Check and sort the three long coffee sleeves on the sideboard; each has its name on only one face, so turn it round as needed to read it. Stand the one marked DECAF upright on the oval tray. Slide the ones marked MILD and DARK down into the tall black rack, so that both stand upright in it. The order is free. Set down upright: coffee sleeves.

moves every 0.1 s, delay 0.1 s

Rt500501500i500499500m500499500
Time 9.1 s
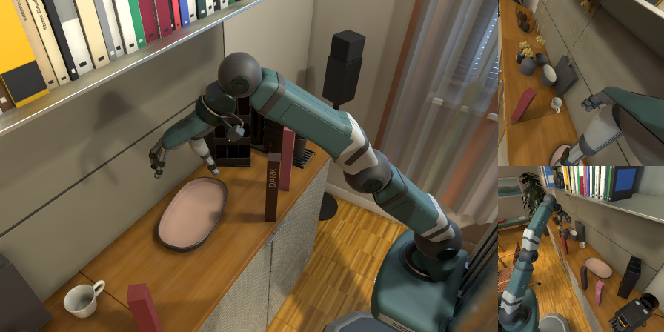C541 R467625389500600499400500498096t515488623i521606624m504606625e563632396

R503502504t500512501i500488501m500488500
R507506510501500500500t500511501i500490501
R513508515502500500500t500507501m500490500
R518513523503500500500m500500499
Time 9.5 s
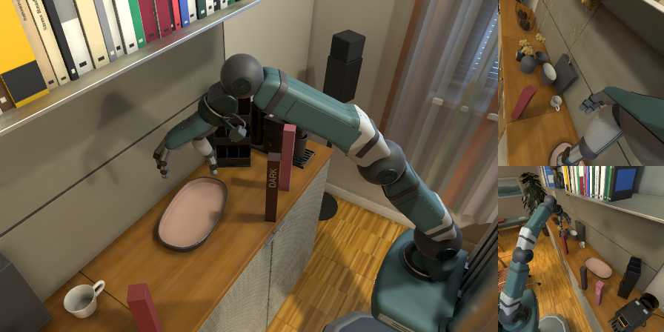C541 R470627393500600501400500498082t515498624i521595625m504595625e573623398

R523519531505500500500t500506501i500496501m500499500
R530523537506500501500t500501500i500499500
R532524539506500501500t500506500i500496500m500496500
R530525540506500500500t500511500i500493500m500495500
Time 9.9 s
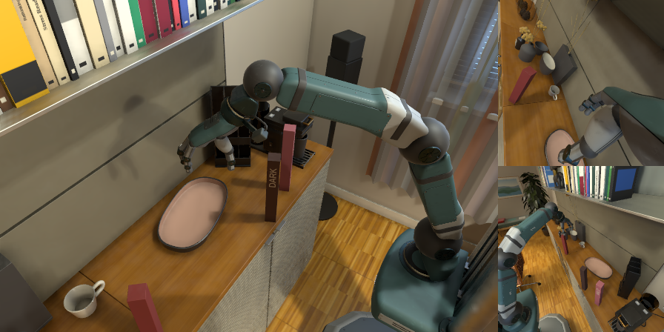C541 R481636407499600508400499498077t515501625i521593626m504594625e594612400

R529526541506501499500t500499500i500501500m500499500
R530526541506502499500m500501500
R531525541506502499500
R531524541506502499500
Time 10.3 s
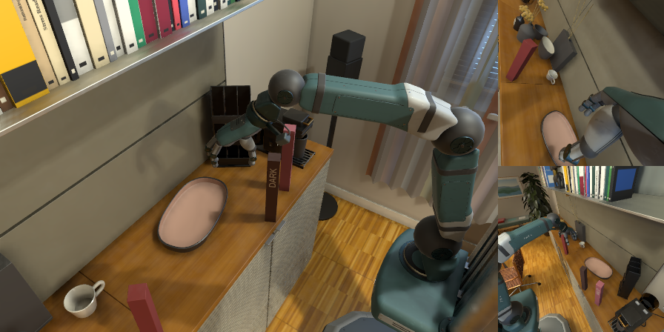C541 R493647423500599516400500500077t515501625i521593626m504593625e608608401

R530524541506503500500
R530525542506503500500
R531525541506504499500
R530524541506504499500
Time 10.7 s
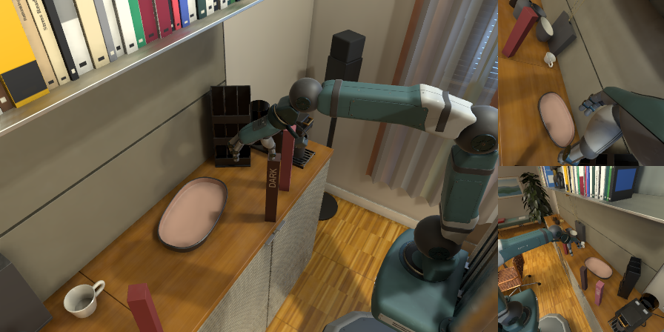C541 R506657440501597524400500504078t515500625i521594626m504593625e618607400

R528522539506504499500
R524519533505504499500
R519515526503503499500
R511508516502502500500
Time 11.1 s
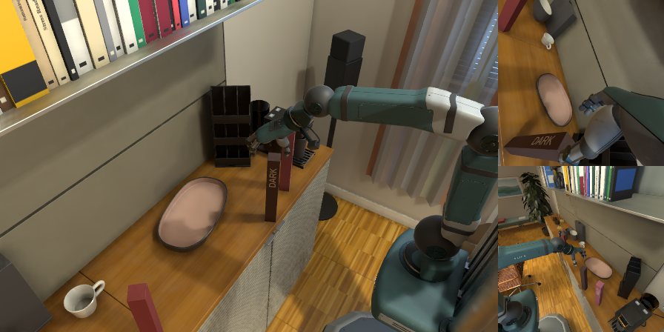C541 R516665453503595530400500509078t515500625i521594626m504593625e622607398

R505503507
hold
hold
hold
hold
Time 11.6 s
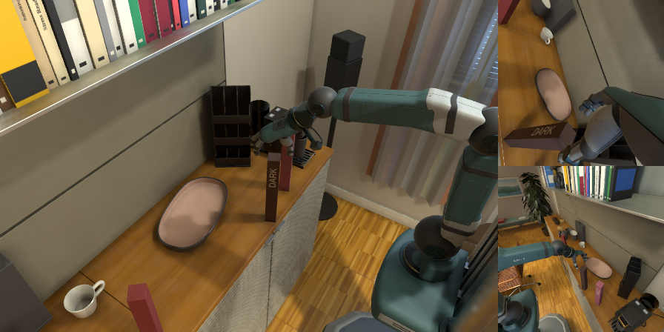C541 R517666455503595531401500510078t515500625i521594626m504593625e622607398

R500507503500500500500t500506499i500493499m500495500
R500516505500501500500t500510499i500490499
R500521506i500496500m500495501
R501522506500501500500i500496500m500495500
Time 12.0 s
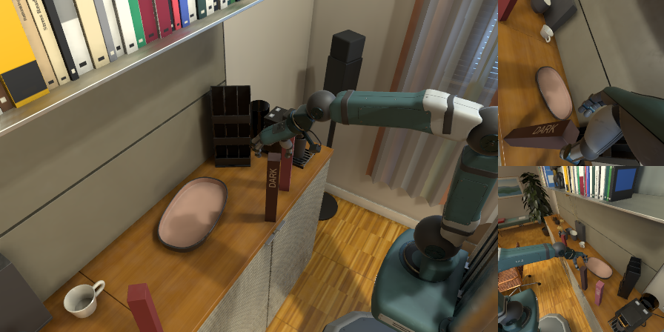C541 R517671457503595531401500511064t515509624i521586625m504588625e621607399

R501520506500501500500t500501500m500499500
R500516505500501500500t500502501i500495500
R500509503t500500501i500499500m500499500
Rm500497500
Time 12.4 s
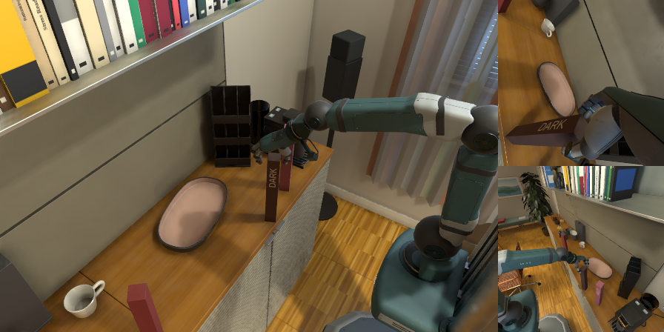C541 R517678459504595531401500513059t515510625i521583625m504587625e619607400

hold
Rt500503499i500495500m500495500
Rm500495500
Rt500503500i500495500m500495500
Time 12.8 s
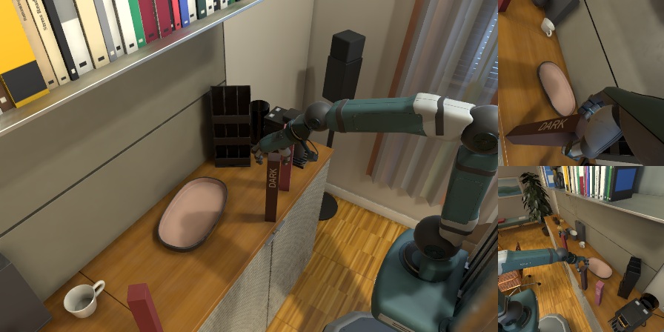C541 R517678459504595531401500513053t515512624i521580625m504582625e619607400

Rt500504500i500495500m500495500
Rt500504500i500495500m500495500
Rt500504500i500495500m500495500
Rt500504500i500495500m500495500
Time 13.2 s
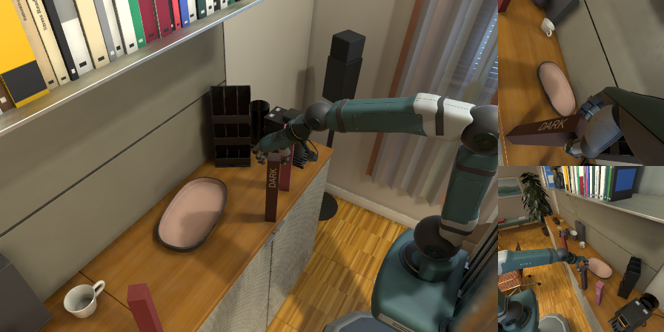C541 R517678459504595531401500513044t515516624i521574625m504576625e619607400

Rt500504500i500495500m500495500
Rt500504500i500496500m500495500
Rt500504500i500495500m500495500
Rt500499500i500501500m500495500
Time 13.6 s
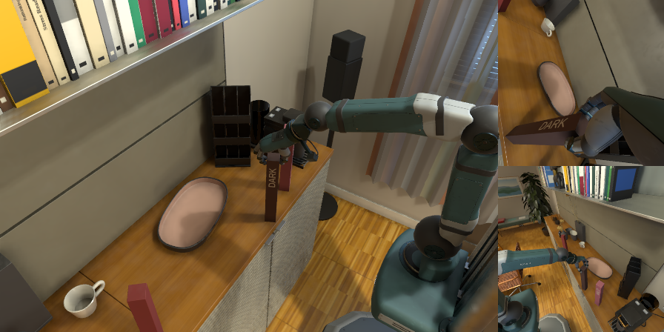C541 R517678459504595531401500513036t515519624i521570625m504570625e619607400

Rt500502500i500499500m500499500
Rt500504499
Rt500506499i500497499
hold
Rt500503500m500498500
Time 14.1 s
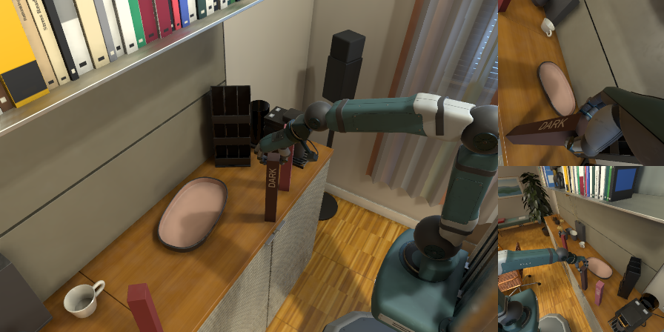C541 R517678459504595531401500513035t515520624i521569625m504570626e619607400

Rm500498499
Ri500498500
hold
R500499500
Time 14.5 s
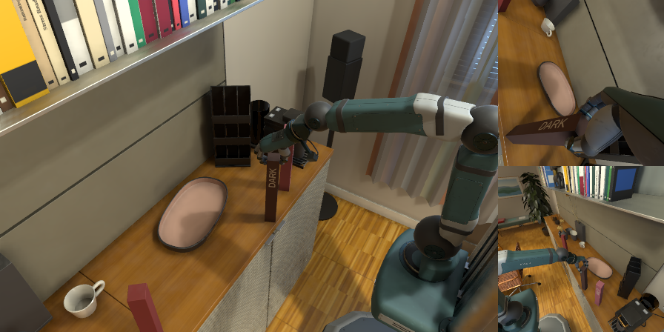C541 R517678459504595531401500513035t515519624i521569625m504569625e619607400

R500489500
R499479500499501500500
R495472499496503501500
R490472497493506501500
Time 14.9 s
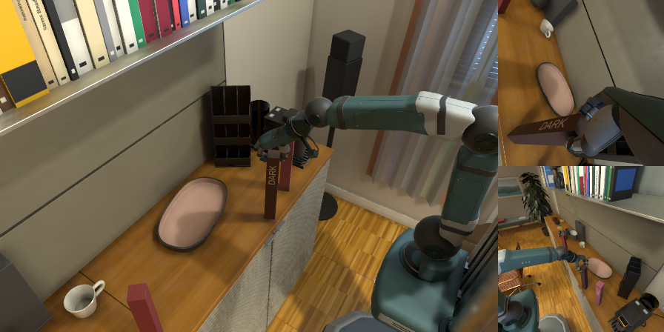C541 R517672458504595530401500514035t515519625i521569625m504569625e620607400

R485480495491509502500
R483489494489512503500
R482494494488513503500
R482495494488514504500
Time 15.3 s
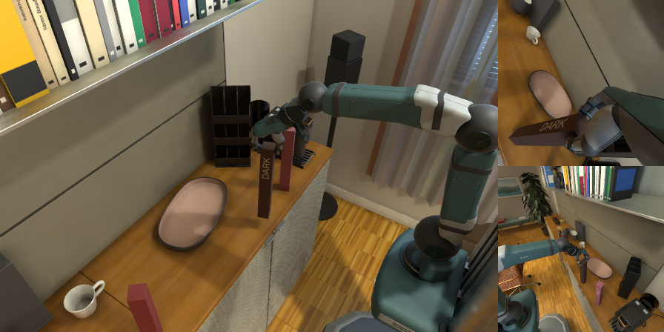C541 R511665456504599515404500528035t515519625i521569625m504569625e615608402

R483495494488514505500
R483495493489514505500
R483495493489514506500
R484496493489514507500
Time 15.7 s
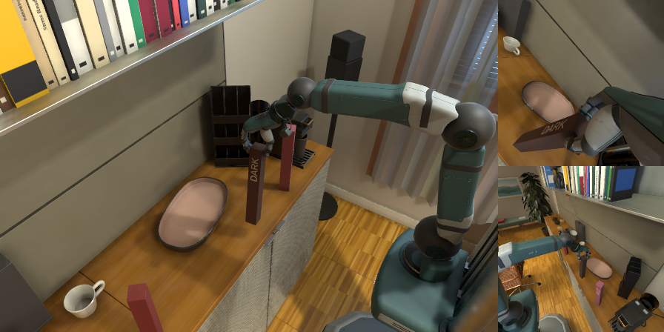C541 R503663453499600498412500547035t515519625i521569625m504569625e610608404

R484495493490514507500
R484495493490514508500
R483495494490514508500
R483493495490513509500
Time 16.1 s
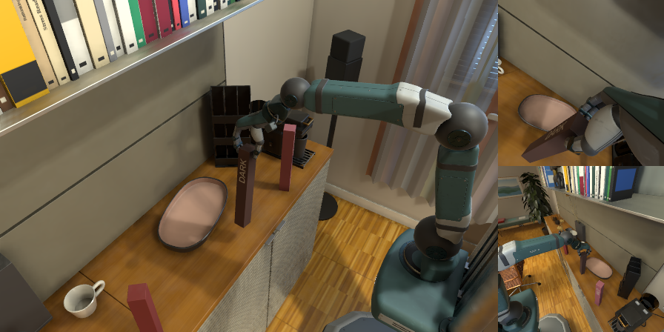C541 R496661450487598484423500564035t515519625i521569625m504569625e608609405

R483491497491513510500
R483490498491513511500
R482489500491513511500
R482487502491512511500
